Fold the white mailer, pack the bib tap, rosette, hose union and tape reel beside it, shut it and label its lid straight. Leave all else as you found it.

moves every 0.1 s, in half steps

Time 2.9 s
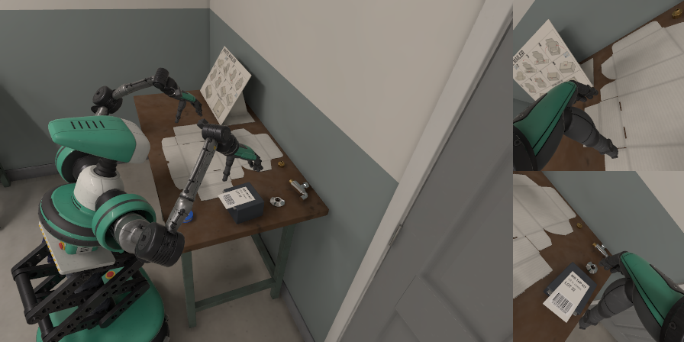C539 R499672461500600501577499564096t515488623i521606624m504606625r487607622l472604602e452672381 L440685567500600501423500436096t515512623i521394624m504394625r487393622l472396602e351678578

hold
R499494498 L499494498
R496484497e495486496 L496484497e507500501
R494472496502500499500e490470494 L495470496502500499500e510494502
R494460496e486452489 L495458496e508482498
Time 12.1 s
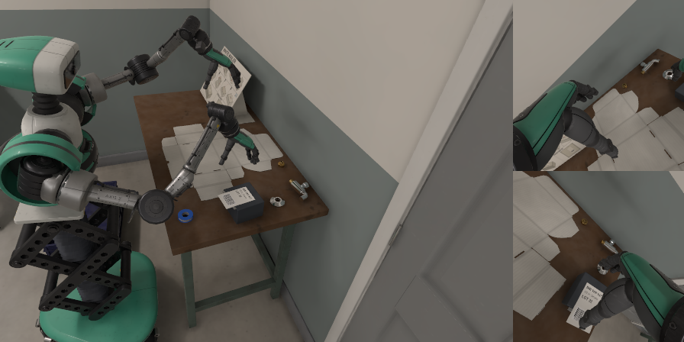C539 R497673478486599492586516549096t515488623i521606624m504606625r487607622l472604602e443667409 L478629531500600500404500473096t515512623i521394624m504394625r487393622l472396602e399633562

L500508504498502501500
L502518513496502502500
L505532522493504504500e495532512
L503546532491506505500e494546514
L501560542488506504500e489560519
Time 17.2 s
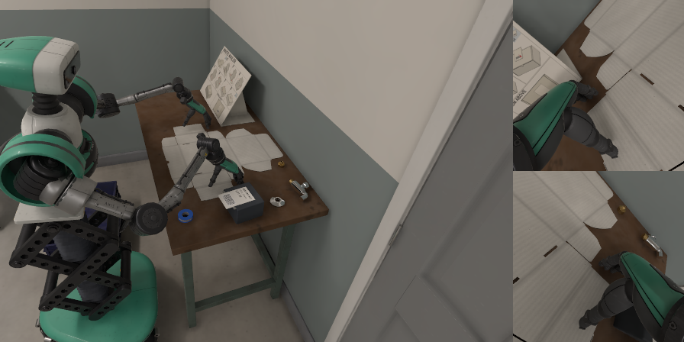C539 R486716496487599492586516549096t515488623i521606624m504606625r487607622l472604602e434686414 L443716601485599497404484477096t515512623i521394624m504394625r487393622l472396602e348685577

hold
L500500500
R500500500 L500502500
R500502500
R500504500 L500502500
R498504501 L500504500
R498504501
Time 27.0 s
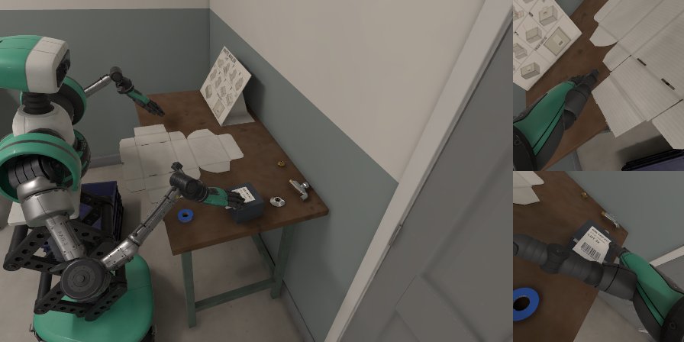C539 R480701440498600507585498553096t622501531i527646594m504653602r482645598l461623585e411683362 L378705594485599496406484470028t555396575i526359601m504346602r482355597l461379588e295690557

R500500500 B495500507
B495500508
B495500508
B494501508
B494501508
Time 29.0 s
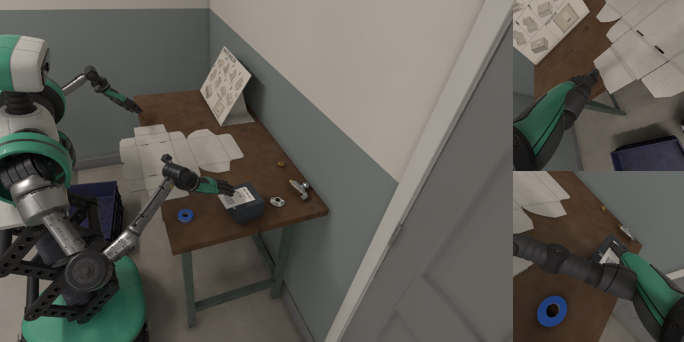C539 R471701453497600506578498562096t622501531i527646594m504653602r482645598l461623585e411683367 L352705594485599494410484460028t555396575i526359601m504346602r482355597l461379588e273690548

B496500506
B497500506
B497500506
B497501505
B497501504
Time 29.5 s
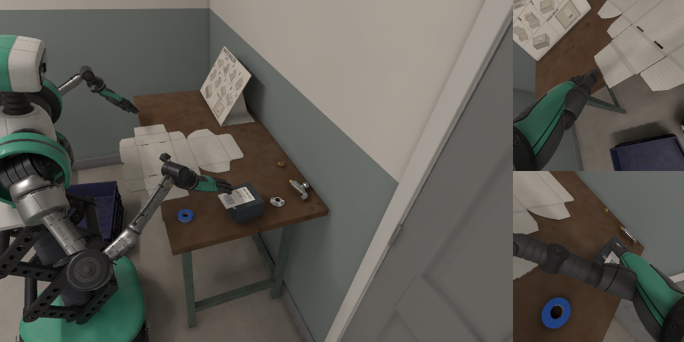C539 R469701455497600506577498564096t622501531i527646594m504653602r482645598l461623585e411683368 L348705593486599494411484458028t555396575i526359601m504346602r482355597l461379588e270690546

B497500503
B498500503
B498500502
B499500502
hold
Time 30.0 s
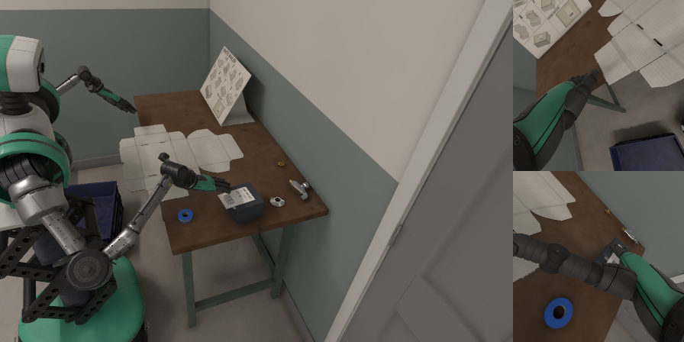C539 R469701455497600506576498564096t622501531i527646594m504653602r482645598l461623585e411683368 L346705593486599494411484457028t555396575i526359601m504346602r482355597l461379588e268690545

hold
B496501505
B487501519
B474502538
B464502554
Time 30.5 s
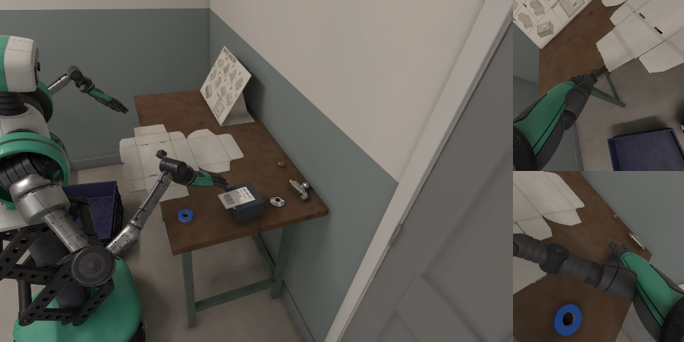C539 R463701463496600506572499570096t622501531i527646594m504653602r482645598l461623585e411683370 L331705592485599493414484451028t555396575i526359601m504346602r482355597l461379588e259690540

B459502560
B461501557
B469501545
B483501527
hold
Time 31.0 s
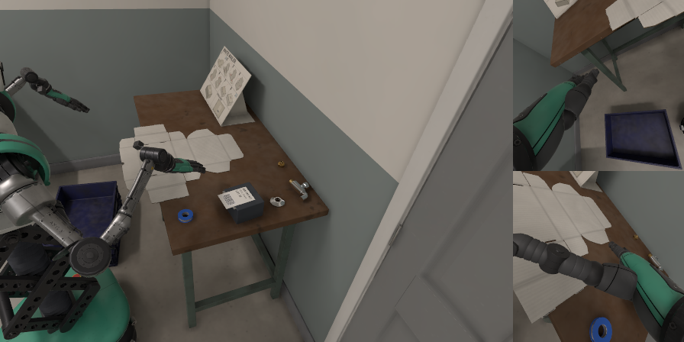C539 R445700475496600506560498580096t622501531i527646594m504653602r482645598l461623585e409683378 L295705582488599491423485439028t555396575i526359601m504346602r482355597l461379588e231690519

hold
hold
hold
hold
hold
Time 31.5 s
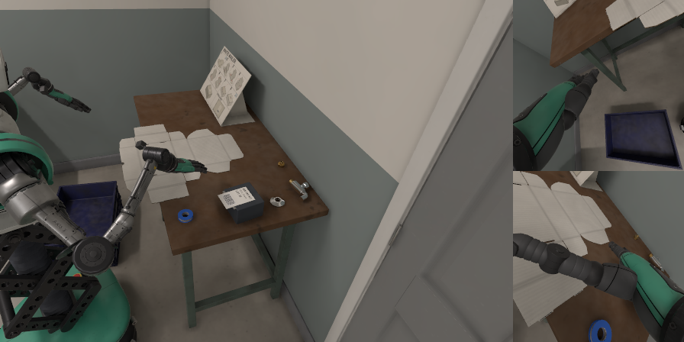C539 R446700475496600506560498580096t622501531i527646594m504653602r482645598l461623585e409683378 L296705583487599491423484439028t555396575i526359601m504346602r482355597l461379588e231690519

hold
hold
hold
hold
R499516498 L534502469501512497500
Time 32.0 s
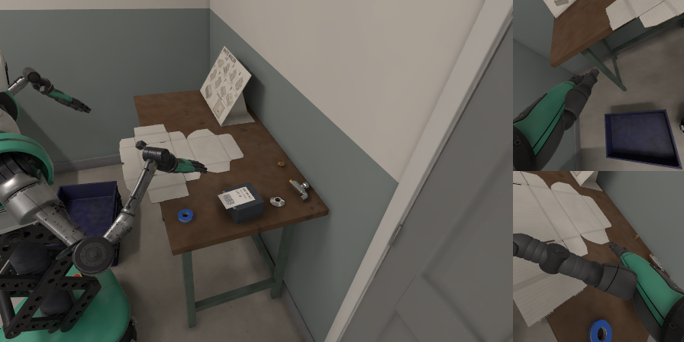C539 R446701476496600506560498580096t622501531i527646594m504653602r482645598l461623585e409683378 L296705583487599491422484439028t555396575i526359601m504346602r482355597l461379588e231690519

R499532498 L571504441500524496500
R501544497 L594506425501532493500
R501544497502500499500 L594506425500532491500
R499542498 L592510426500534491500
R501536497502498499500 L591510428499538489500
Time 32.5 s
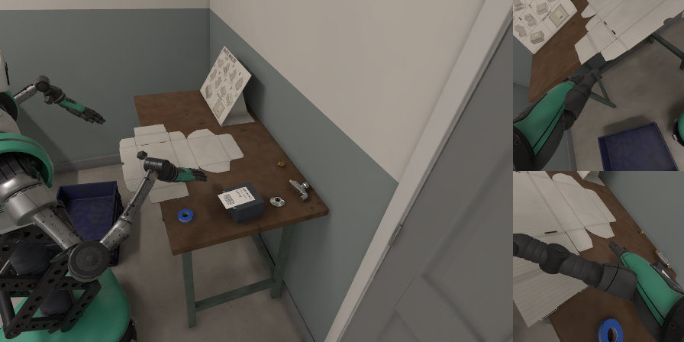C539 R446711475496600506560497580096t622501531i527646594m504653602r482645598l461623585e406685376 L319707565491599495408489463028t555396575i526359601m504346602r482355597l461379588e233690522

R502530499502496499500 L590514434499540489500
R504528498504496500500 L587514437499540489500
R504526498504496500500 L580516445499540489500
R504524495504496500500 L575518453501540488500
R508520498504492500500 L568520463501540488500
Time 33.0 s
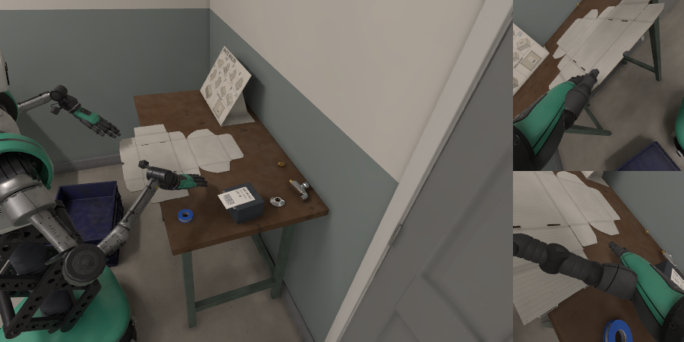C539 R447717475496600509558495582096t622501531i527646594m504653602r482645598l461623585e404686373 L338711552496600496400496494028t555396575i526359601m504346602r482355597l461379588e239689532

R511516499504490500500 L563522470499540489500
R514514502507488501500 L555522481499540489500
R516512501509488500500 L550522488499540489500
R517512502509488500500 L545524495500540487500
R517510502507488501500 L539524502501540488500
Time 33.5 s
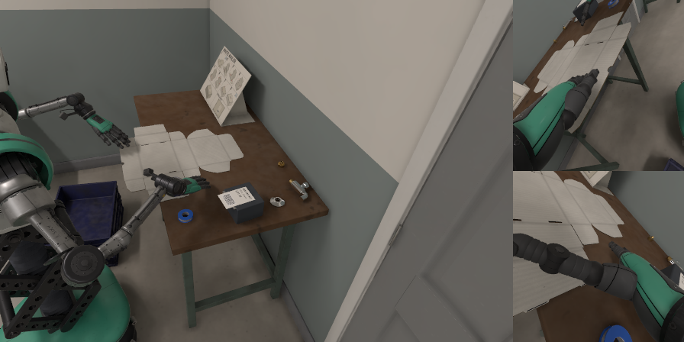C539 R451721475495599514549490586096t622501531i527646594m504653602r482645598l461623585e403687373 L351717547503600496404504529028t555396575i526359601m504346602r482355597l461379588e249690540

R519512506508488503500 L532526510499538489500
R522510509510488502500 L524526517500536491500
R524510512509488500500 L506530512501526493500
R523510510509488500500 L493532504500514496500
R523508513509488500500 L486534498
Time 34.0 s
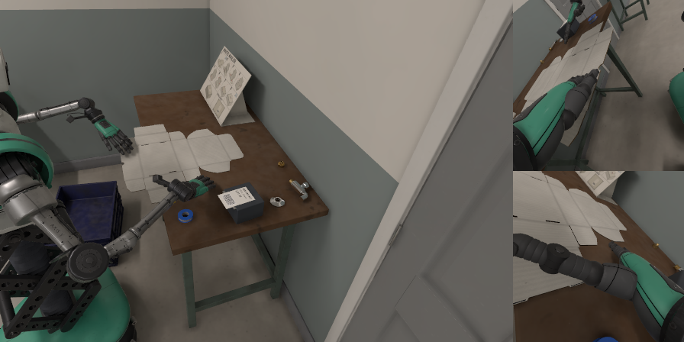C539 R457724478492597522539483591096t622501531i527646594m504653602r482645598l461623585e404689377 L356725549509599494416510553028t555396575i526359601m504346602r482355597l461379588e255693541

R523508515507486501500 L489532497
R527506518507486501500 L495530498
R528508519509488500500 L499526498
R528508519509488500500 L502524499i501497496m500501501
R526508516507488501500 L503520501
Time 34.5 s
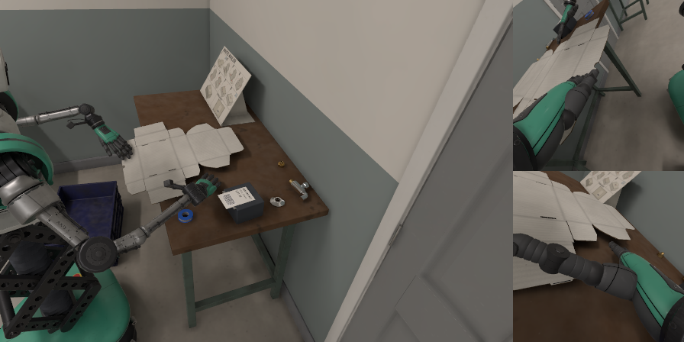C539 R464726483489596527528477593096t622501531i527646594m504653602r482645598l461623585e406691385 L355732549509599494416511552028t555396575i527359600m504346601r482355597l461379588e254694539

R517504511 L503512501
Li500497496r500501501
L500500500m500501501
Lr500501502
Lm500501501r500501502
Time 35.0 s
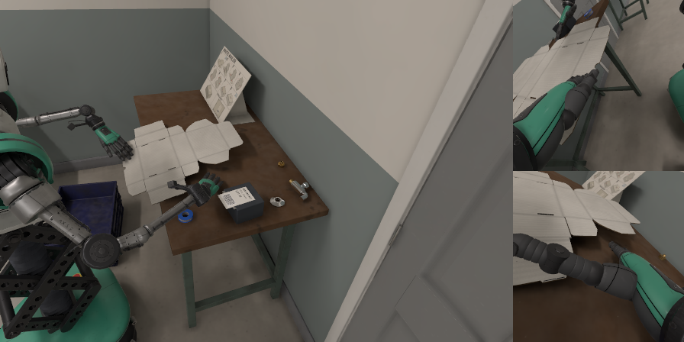C539 R465726483488595528527476593096t622501531i527646594m504653602r482645598l461623585e407692389 L355733549509599494416511552028t555396575i526359600m504346601r482355598l461379588e254695538

L500504500m500501502r500500501
L500510500
R506504520502496499500 L500512500
R514514558506490499500 Lr500503503
R516518588509490500500 Lm500502502r500504504
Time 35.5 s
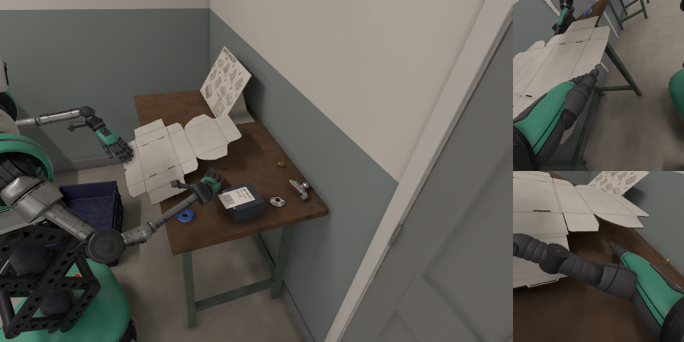C539 R466727488488595529524474594096t622501531i527646594m504653602r482645598l461623585e408692394 L355734549509599494415511552028t555396575i526359600m504347603r482355598l461379588e254695538

R512514597506494499500 Lm500500499r500502502
R507508588 Li500501500r500499499
R504502579502500499500 Lr500499498
R502500557 L497494499i500497496r500499498
R502500530 L495486498
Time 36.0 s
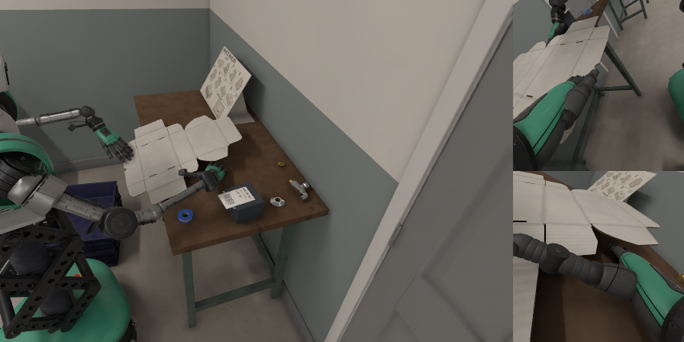C539 R468730509486594532521471593096t622501531i527646594m504653602r482645598l461623585e411691414 L355734549509599494416511552027t555396575i526362603m504347602r482355597l461379588e254695538

L495474498m500500501
L497460499m500501501
R499498498502500499500i499502497 L514448506r500500501l499498497
Ri499503495 L544444516m500500499
Ri499504494 L574456525499500498500m500499499r500501501
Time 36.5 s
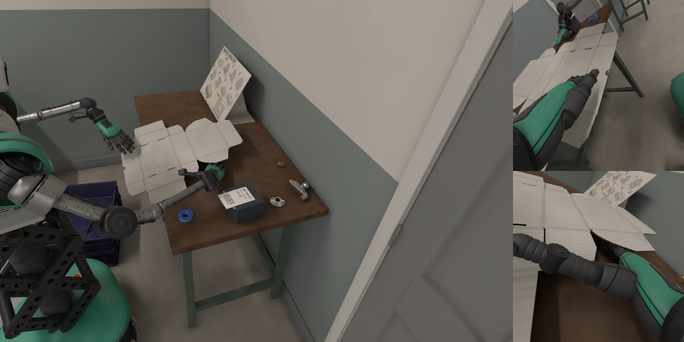C539 R468730510487594532521471593096t622501531i527647593m504653602r482645598l461623585e411691415 L357724550509599495415510552027t555396575i526360601m504347602r483354597l461379588e257693542

L596476529498500496500
Ri501504494 L603492530498500496500
Ri502502496 L602498528498500496500
Ri503500500 L587506525
Ri503498503 L564516519
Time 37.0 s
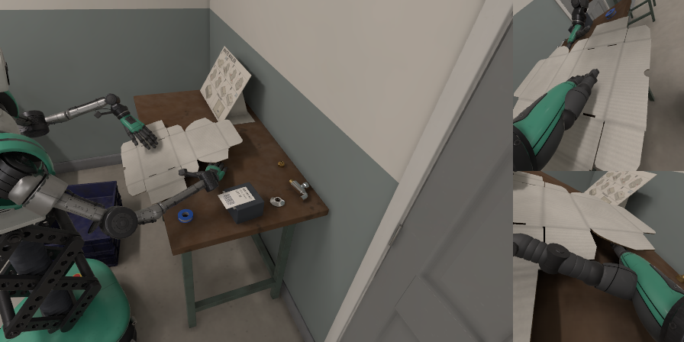C539 R469730510487594532521471593096t622501531i529649589m504653602r482645598l461623585e411691415 L383722558510599492416513552028t555396575i526360601m504346602r483355597l461380588e282695547

Ri502498503 L539526514501500497500
Ri499496505 L515530508
Ri497496505 L504530503
Ri495496505 L498530501
Ri494493507 L500530500m500501502
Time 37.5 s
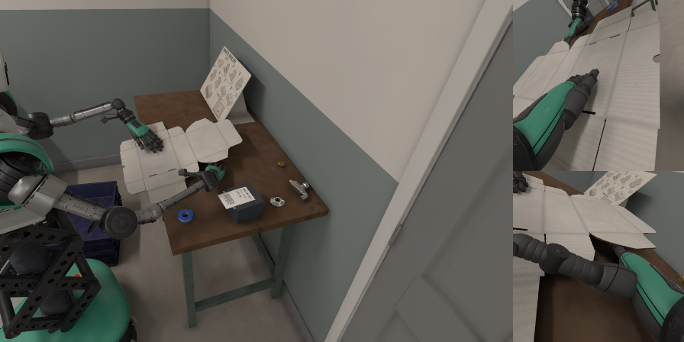C539 R468730510487594532521471593096t622501531i525643597m504653602r482645598l461623585e411691415 L387728559513599492416515552029t555396575i526359600m504344599r482354596l461380588e287696545

Ri496493507 L499532498i501497496m500502503
Ri499496504 L499530498i501498497m500503504r500502502
Ri504503498 Li501499497m500502503r500502503
Ri508507492 Lm500503504
Ri510509489 Li500503502m500504505r500503504
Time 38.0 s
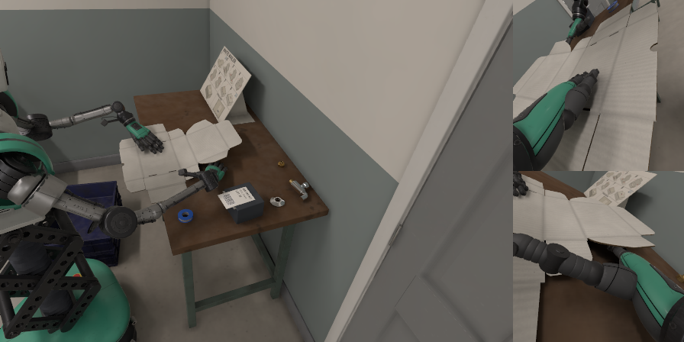C539 R468730510487594532521471593096t622501531i528642599m504653602r482645598l461623585e411691415 L387731560515598491416518552032t555396575i527356596m505343598r482353595l461380588e287697544

Ri509508489 L498514496i501500499r500504504
Ri504507489 Li500503502m499505505r500504504
Ri498503495 Li501500498m499505505
R500498504i491498502 Li501500497m500506507r500504504
R487498527i488494509 Li501499496m500506507r500504505
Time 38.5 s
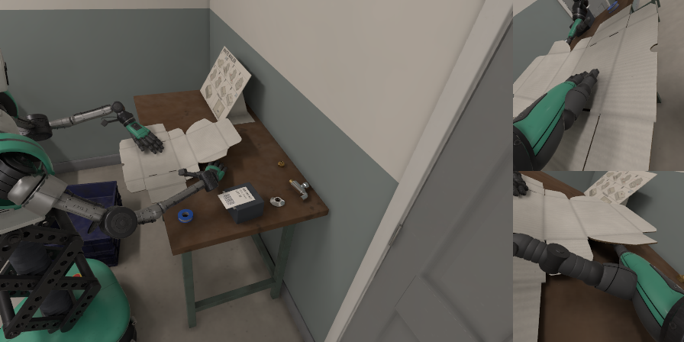C539 R468730510487594532521471593096t622501531i527647592m504653602r482645598l461623585e411691415 L387731559516598491416518552032t555396575i527355595m504343598r482354596l460379588e287697544

R470492547501500502500i489495506 Lr500504505
R449462542501498506500i494496505 Li501497495m501508508
R438432519500496513500i503496505 Li500499500m501508509r501504505
R430418495500494518500i510498503 Lm502507508
R426424484500490522500i511502499 Lm503510511r502504505
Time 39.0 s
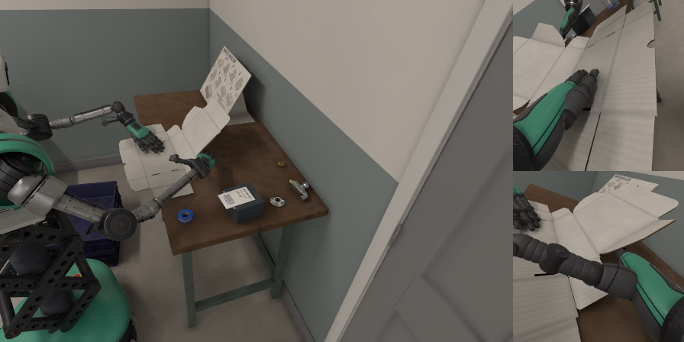C539 R455718515476591533523472593096t622501531i521639602m504653602r482645598l461623585e411692414 L387731560516598492416518551032t555396575i527354593m502344598r480354597l460379588e287697544

R425430476499486528500i511506493 Li499502504r503504504
R423434472494482532500i512507491 Lm504508509r503503504
R419442470491484531500i511503495e507492474 Li500502503m504508510r503504504
R416452467490486528500i509503495e503494467 Lm503509510r502504504
R411470463486490521500i503503494 Li500501501m501510511r501505505
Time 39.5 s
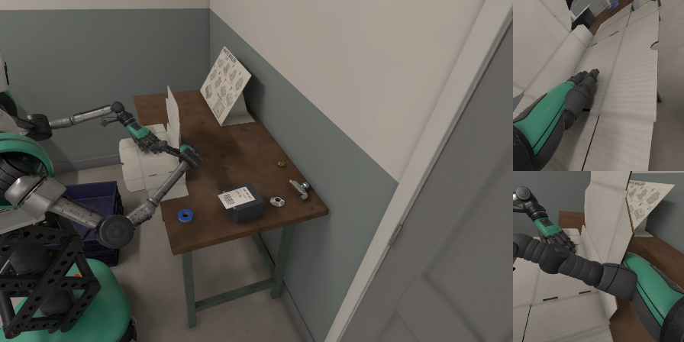C539 R434703507451584525518482597096t622501531i534646593m504653602r482645598l461623585e411691406 L387731559516598492416518552031t555396575i527356596m505345599r483355597l460379588e286697544

R410486461486492512500i496504494 Li499502502m501511512
R415504462486494503500i489502497
R423518468487496496500i489495506 Lm501511512
R433532474486498489500i489491511 Lm500511511
R445540481487500484500i494492509
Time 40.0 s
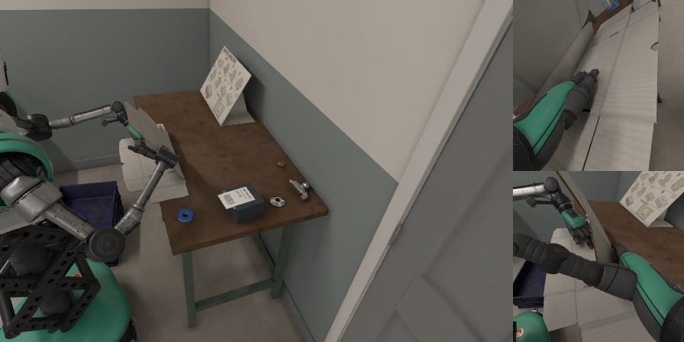C539 R415707499452587513516494599096t622501531i520645594m504653601r482645598l461623585e408693394 L387730559516598491416518552030t555396575i526357597m505345601r483356598l460379588e287697544

R467532488491500487500i501494507 Lr500503503
R489512497i510496506 Lm500512512
R520482508501498506500i510496506
R543462518508498516500i510495506m500500501 Li500501501
R561464523512498514500i510497502 Lm501512512
